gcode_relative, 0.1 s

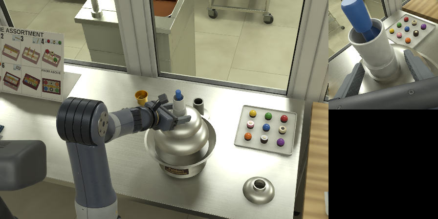R 331 -405 264, 19 -84 -50, -97 -22 0, 71. Base. Camera -531 40 1298, 63 -29 -72, -48 -87 -7

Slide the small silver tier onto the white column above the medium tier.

G91 G1 X0.0 Y0.0 Z0.0 A0.0 B0.0 C0.0 S74.2
